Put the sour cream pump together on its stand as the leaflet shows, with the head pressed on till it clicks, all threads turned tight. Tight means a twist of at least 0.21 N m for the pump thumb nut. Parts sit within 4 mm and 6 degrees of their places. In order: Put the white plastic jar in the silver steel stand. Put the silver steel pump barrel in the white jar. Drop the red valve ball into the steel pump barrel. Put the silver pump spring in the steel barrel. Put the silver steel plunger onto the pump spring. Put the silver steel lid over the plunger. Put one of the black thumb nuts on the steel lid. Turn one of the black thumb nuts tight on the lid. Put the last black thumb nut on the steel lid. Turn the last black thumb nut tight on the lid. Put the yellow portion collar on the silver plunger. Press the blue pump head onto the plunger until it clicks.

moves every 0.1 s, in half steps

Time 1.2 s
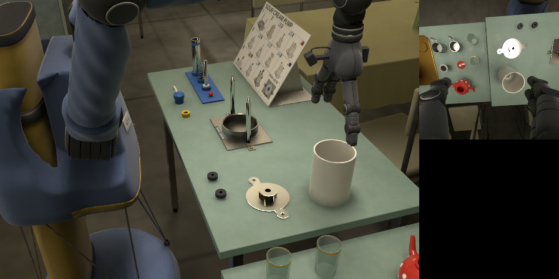C533 R568633476500600500486500599152t500408677i515590678m485590678e459552448

R497496503
R496498502
hold
hold
R499496502e506498492
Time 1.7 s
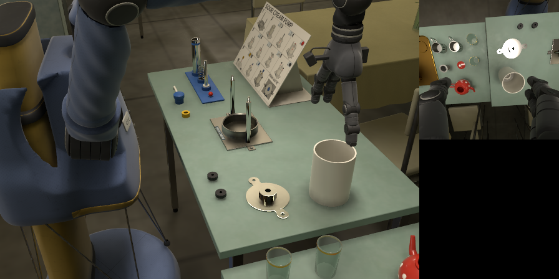C533 R568633475500600500486500599152t500408677i515590678m485590678e459552448

Re507496488
hold
Re506496487
Re507492485
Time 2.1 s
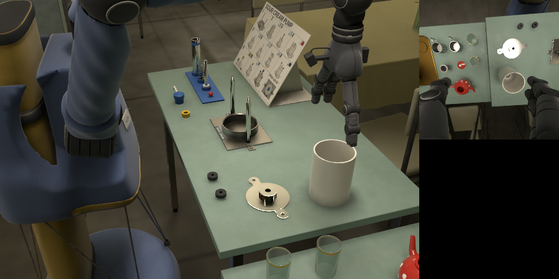C533 R568633475500600500486500599152t500408677i515590678m485590678e460550446

R497496503e508492481
Re508494481
Re507492482
Re508490481
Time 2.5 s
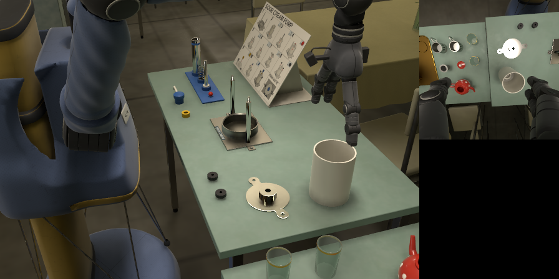C533 R568633475500600500486500599152t500408677i515590678m485590678e461548443

R496498502e509488479
Re509488479
Re510488478
Re510486478
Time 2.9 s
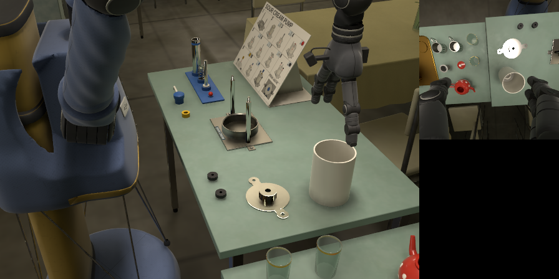C533 R568633475500600500486500599152t500408677i515590678m485590678e462544439

Re510484478
Re512484476
Re513484477
Re513482477
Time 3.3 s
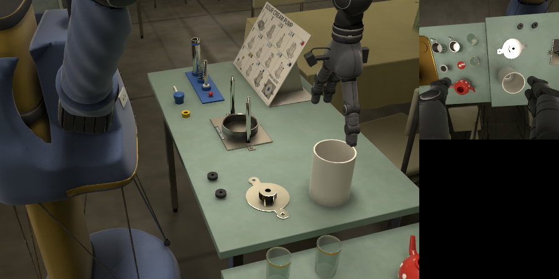C533 R568633475500600500486500599152t500408677i515590678m485590678e464540435

Re513482477
Re513482477
Re512482479
Re514482480
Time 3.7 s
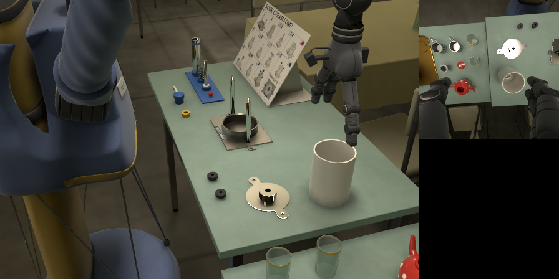C533 R568633475500600500486500599152t500408677i515590678m485590678e466535432

Re514482480
Re514482480
Re512482482
Re514482483
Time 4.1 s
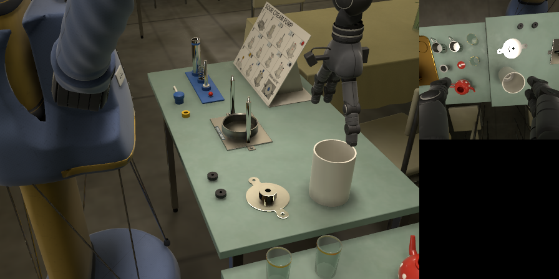C533 R568633475500600500486500599152t500408677i515590678m485590678e468530428

Re514482483
Re514482483
Re514482483
Re515482484
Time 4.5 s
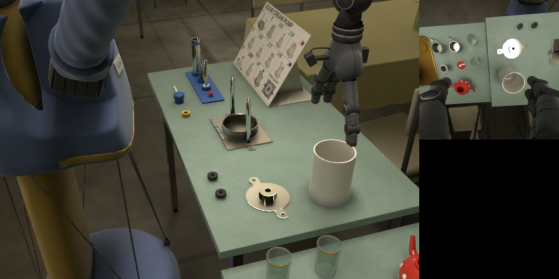C533 R568633475500600500486500599152t500408677i515590678m485590678e471525426

Re514482486
Re514482486
Re514482486
Re514482486
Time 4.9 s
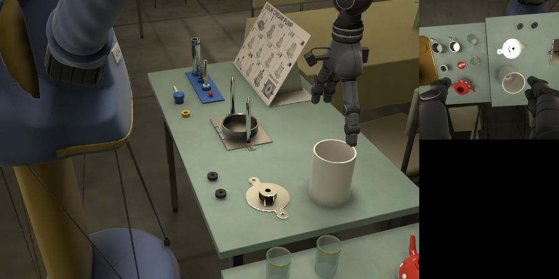C533 R568633475500600500486500599152t500408677i515590678m485590678e474520424

Re516482487
Re516480487
Re516480487
Re514480489
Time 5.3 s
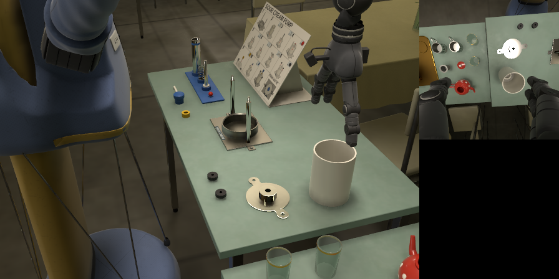C533 R568633475500600500486500599152t500408677i515590678m485590678e477514422

Re514482489
R496496502e516482490
Re516482490
Re516482490
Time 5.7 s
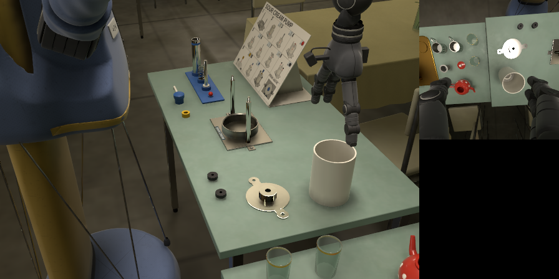C533 R568633475500600500486500599152t500408677i515590678m485590678e480509420

Re516482490
Re516482493
Re516482493
Re516482493
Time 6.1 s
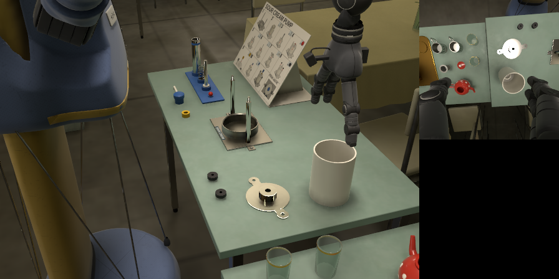C533 R568633475500600500486500599152t500408677i515590678m485590678e483504420

R497494503e513486493
Re512490492
Re511490493
Re509490495
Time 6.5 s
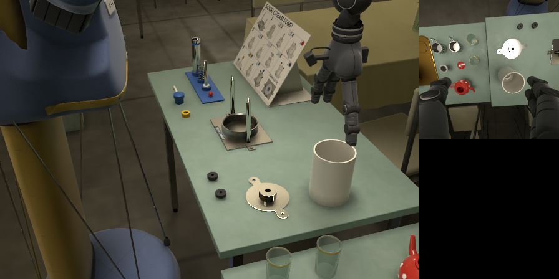C533 R568633476500600500486500599152t500408677i515590678m485590678e486500419

Re509492495
Re509494495
Re508494496
Re507496495
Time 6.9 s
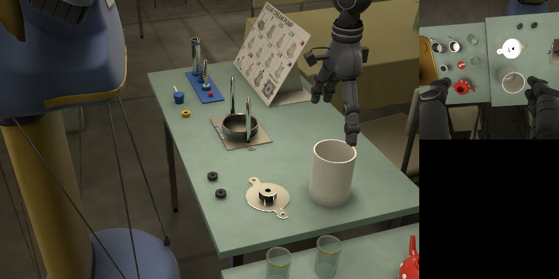C533 R568633476500600500486500599152t500408677i515590678m485590678e488497419

hold
R497494503e505498497
Re505498497
hold
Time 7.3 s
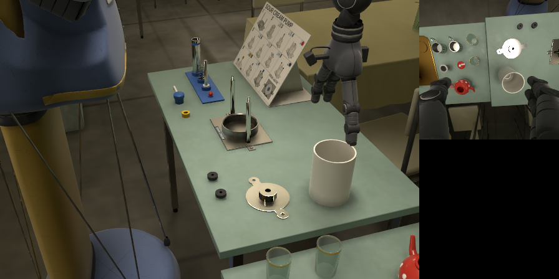C533 R568633476500600500486500599152t500408677i515590678m485590678e489496418

hold
R497496500
hold
hold
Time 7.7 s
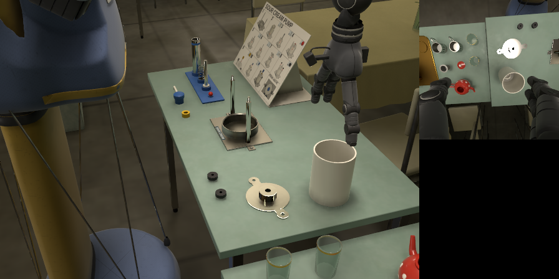C533 R568633475500600500486500599152t500408677i515590678m485590678e489496418

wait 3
R497494500
R497494497
R497494497
R495494496501502498500
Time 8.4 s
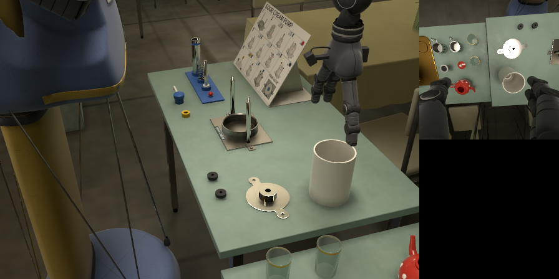C533 R568633475500600500486500599152t500408677i515590678m485590678e488496418

R497492495
R496492492
R496492492501502498500e492500494
R496490492
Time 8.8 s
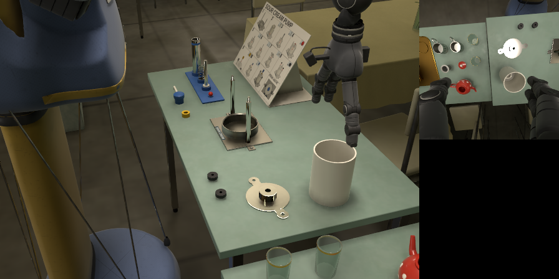C533 R568632473501600501487499599152t500408677i515590678m485590678e486496416

R496490489501502498500
R494490488501502498500
R494490485501502498500
R494488485501502498500
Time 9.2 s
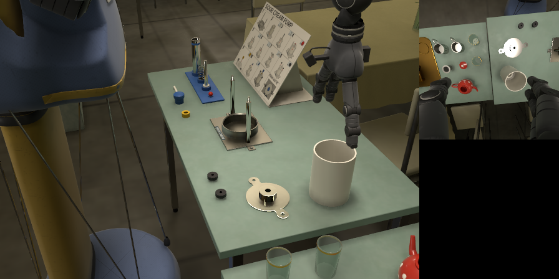C533 R567630470502600502489498599152t500408677i515590678m485590678e482497413

R494490485501502498500e484504487
R494490485501502498500e483504486
R494488485503502497500e480506484
R493488484503502497500
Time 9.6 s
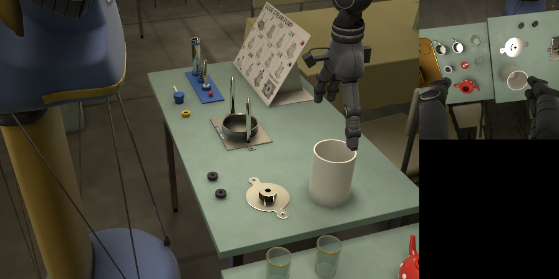C533 R567628466504600504490496599152t500408677i515590678m485590678e478497410

R492488481504504498500
R492490481
R492490481504502498500e479510485
R491490482503502497500
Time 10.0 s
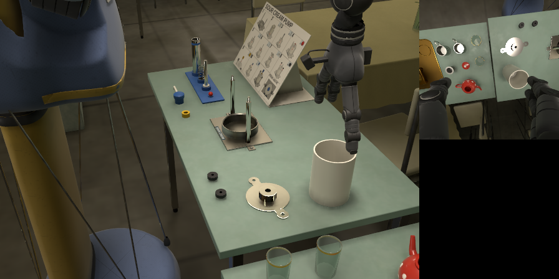C533 R565627462505600507492494599152t500408677i515590678m485590678e472499406

R491488482503504497500
R490490481504504498500
R491490482504502498500e474516479
R490492481504502498500e474514481
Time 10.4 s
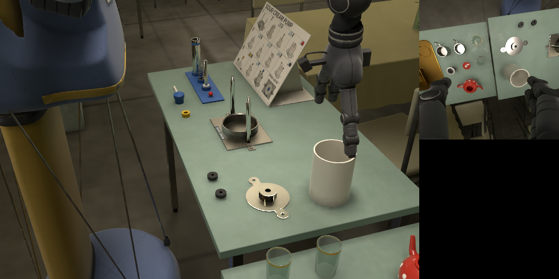C533 R564625457507599510494491599152t500408677i515590678m485590678e466501402

R490492484505502497500e472516480
R490494484505502497500
R490494484505502497500
R490496484507502498500
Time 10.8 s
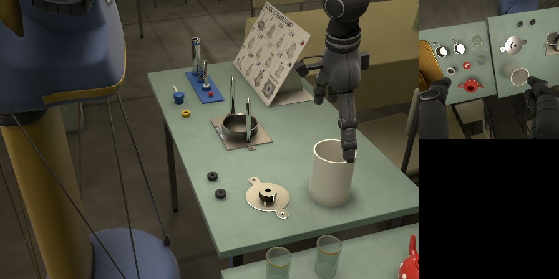C533 R562625453509599514495486599152t500408677i515590678m485590678e459505397

R490496487507502498500e474524479
R489498488507502498500
R489496488507502498500
R489498491507502498500
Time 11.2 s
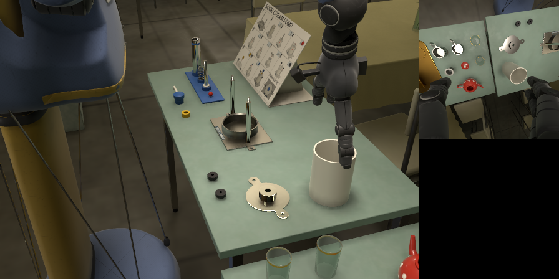C533 R561625450511597520497481598152t500408677i515590678m485590678e453511393

R491500492507502498500
R491502495508500496500
R490502497508500496500
R491502498508500496500
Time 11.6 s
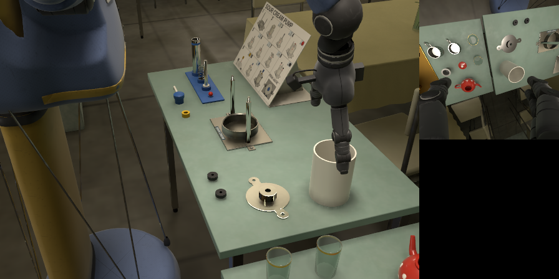C533 R559626449514596525497475597152t500408677i515590678m485590678e447518388

R492504501508500496500
R492504504508498496500
R493504505510498498500
R495504509510498498500e487544484
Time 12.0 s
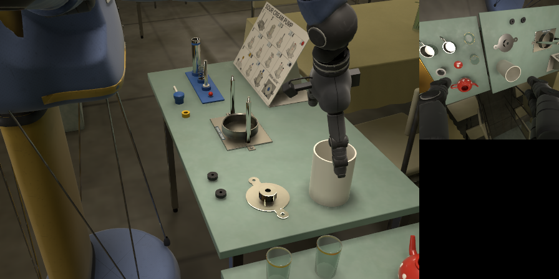C533 R558627449516593532495468595152t500408677i515590678m485590678e442525385

R497506513511498496500e487548484
R497508513511496496500e491552485
R497506516509496495500e493554487
R499506520509496495500e496552489
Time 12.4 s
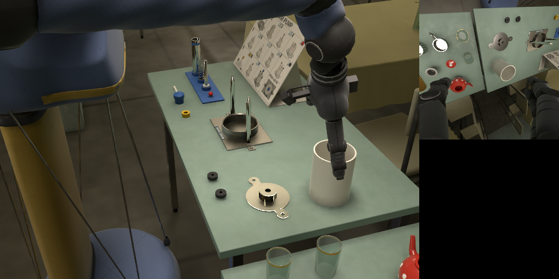C533 R558629451517591539492462592152t500408677i515590678m485590678e440536381

R501506524511496496500e498548490
R503506525511496496500e499546492
R503506528511494496500e502550491
R503504531511494496500e505550494
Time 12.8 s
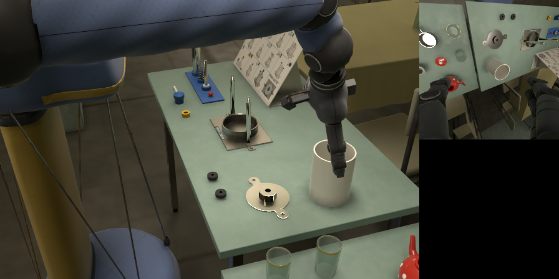C533 R559631456519587546488455589152t500408677i515590678m485590678e439546379

R506504533509494495500e508546496
R507504536509492495500e511550496
R506502541509490495500e516546500
R507500542511492496500e516544500
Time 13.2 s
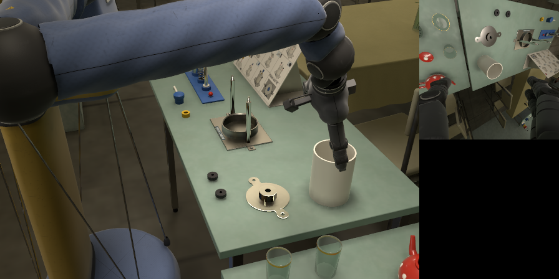C533 R561632463519582554482449584152t500408677i515590678m485590678e442556378

R507502545511492496500
R510498544509490495500
R507504545508488494500
R509502546506488492500
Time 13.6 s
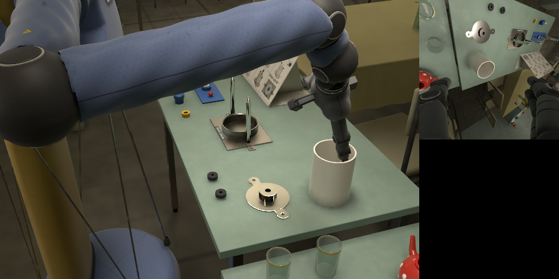C533 R563633473517578560474444579152t500408677i515590678m485590678e446565379

R507502545505488494500
R507504545505488494500
R507506542505488494500
R506510541502486494500e531516507
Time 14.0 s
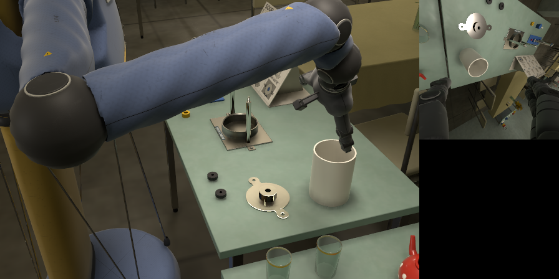C533 R565635483515574566463443573152t500408677i515590678m485590678e453575381

R504512539499484494500e534504509
R506512543499482492500e538504510
R507516552498478490500e547512515
R507518555498478490500e549518516
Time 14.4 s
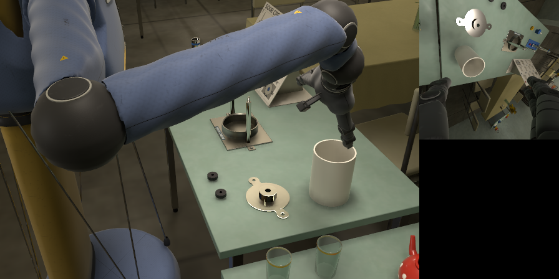C533 R566637490511574567454444569152t500408677i515590678m485590678e459577382

R506518549498478490500e546518517
R503516541496482492500e537516515
R501510534496484492500e531508512
R499508536496482492500e533504514
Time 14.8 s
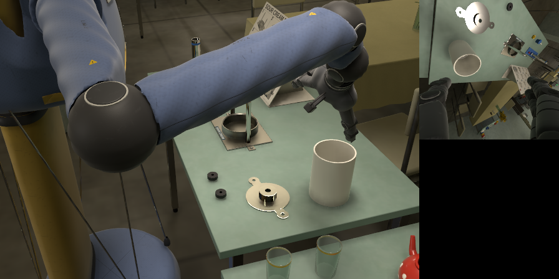C533 R568641499506575566441449563152t500408677i515590678m485590678e468580386

R502508535496482492500e534502515
R504508537495482493500e537502517
R503508534494484492500e540500517
R503506534494482492500e537494517
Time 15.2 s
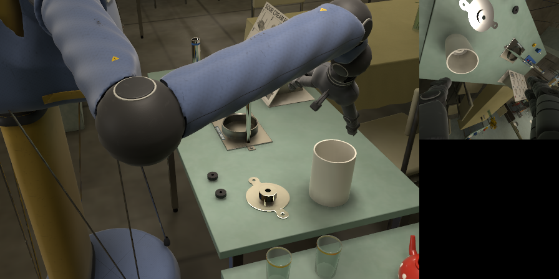C533 R569643505502576565431454556152t500408677i515590678m485590678e476580389

R500504531494482492500e537494517
R502502530494482492500e535494518
R501502527494482492500e533486517
R501502527494482492500e530484517
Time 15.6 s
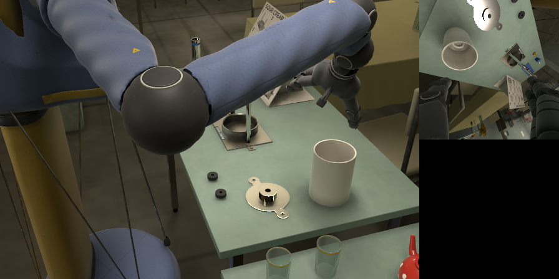C533 R569645511498579561422461548152t500408677i515590678m485590678e484578393

R503500525492484491500e535486518
R504500524492484491500e532486518
R502500523494484492500e530484517
R502498520492484494500e532476518
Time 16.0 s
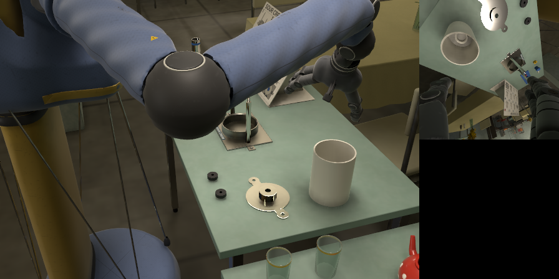C533 R571646516496582557414468539152t500408677i515590678m485590678e491574397

R502496517491482492500e533474519
R503496515491482492500e532478521
R504496514491484492500e526476519
R503496513491484492500e527474517
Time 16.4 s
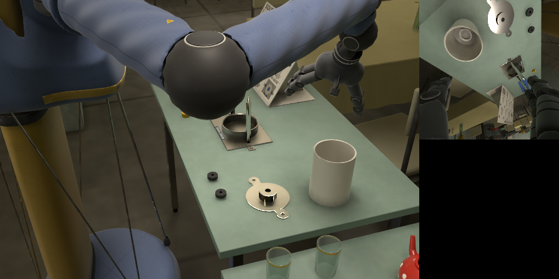C533 R572646519493586550407476528152t500408677i515590678m485590678e498568401

R502494510491484492500e526476516
R504490508491486492500e523468516
R503498505491486492500e520468516
R505494504491486492500
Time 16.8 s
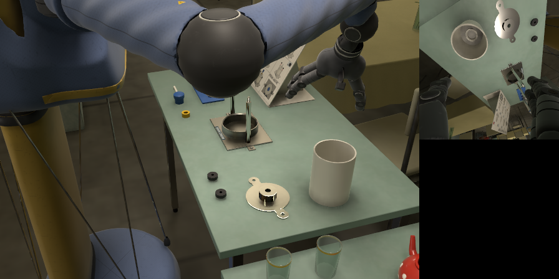C533 R573646520492590544403483519152t500408677i515590678m485590678e503562405

R504490501489486494500e520470516
R504492501489486494500e519466515
R506490499491488492500e516468518
R504490498489488494500e518470520
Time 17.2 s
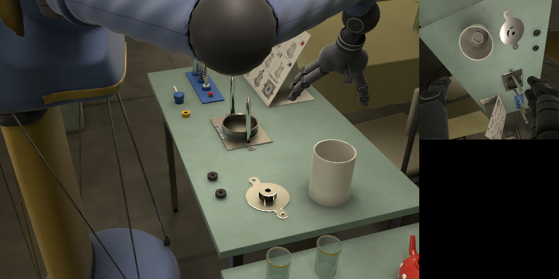C533 R575645520493593537401488510152t500408677i515590678m485590678e507555409

R505490497489488494500e516468518
R505490497489488494500e515470517
R504490495489488494500e511468514
R505490494489488494500e510470513
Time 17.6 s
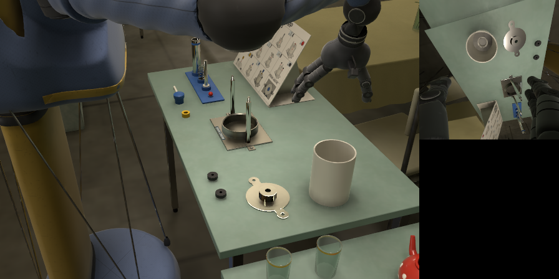C533 R576643518493595530400492503152t500408677i515590678m485590678e510548412

R505488494491490495500e510470516
R504488495491490495500e510470516
R502488494491490495500e509472515
R502490494490490497500e510472516
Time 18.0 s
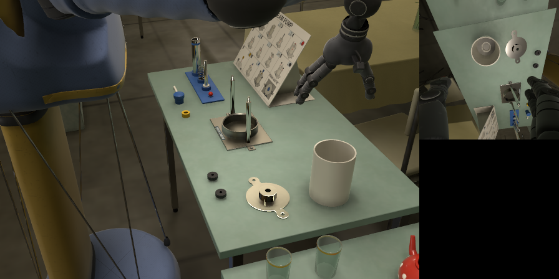C533 R578641516495597523400496494152t500408677i515590678m485590678e512541415

R501490496490490497500e512470520
R501490496491490495500e509472518
R502490494491492495500e507474516
R502490494491492495500e507476516
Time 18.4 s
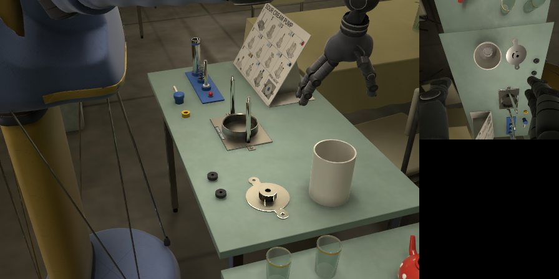C533 R579640514496599516401498487152t500408677i515590678m485590678e513535419

R502490494491492498500e506476512
R501490493491492498500e507476516
R501490493493494497500e504478514
R499490494493494497500e504480514
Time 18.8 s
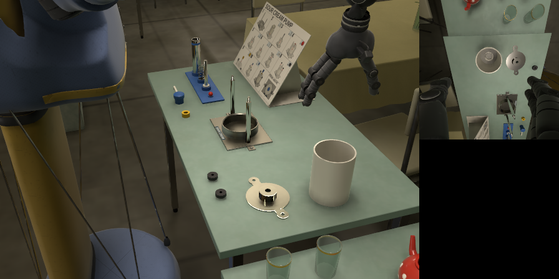C533 R580639512497599510402499482152t500408677i515590678m485590678e514529422

R499492494494494498500e502482510
R499492494494494498500e504480514
R499492494494494498500
R500490497494496498500
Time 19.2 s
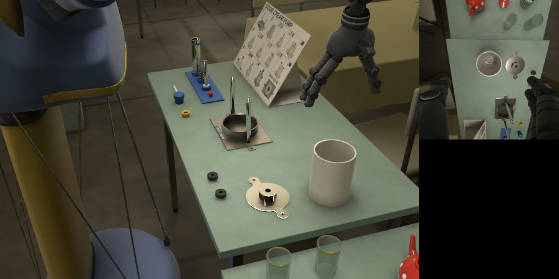C533 R580637510499600506403500477152t500408677i515590678m485590678e514524424

R500492497494496498500e504488511
R498494496496496499500e502486510
R498492496496496499500e502488507
R498492496496498499500e502492507
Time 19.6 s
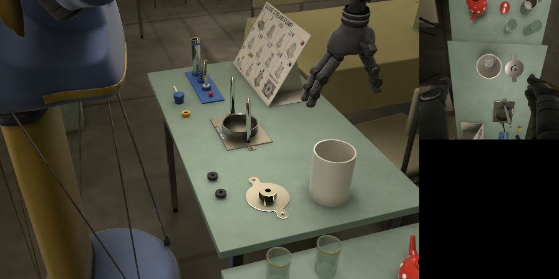C533 R581636509499600503403500474152t500408677i515590678m485590678e515521426

R498494499496498499500e502492507
R498496499
R498494499498498499500
hold
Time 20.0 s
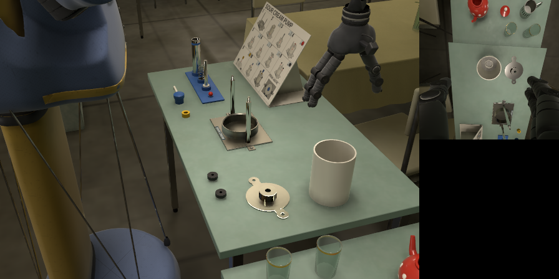C533 R581636508500600501404500473152t500408677i515590678m485590678e515519427

hold
hold
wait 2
R497494503
R495494503
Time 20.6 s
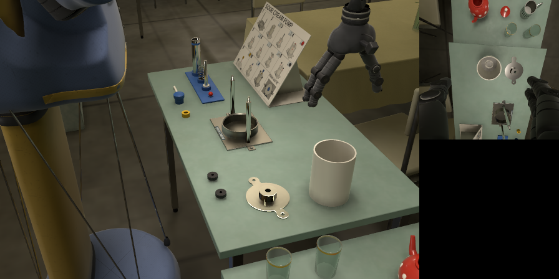C533 R581636508500600501404500473152t500408677i515590678m485590678e515519427

hold
hold
hold
R499496502
R500496500 B500501500
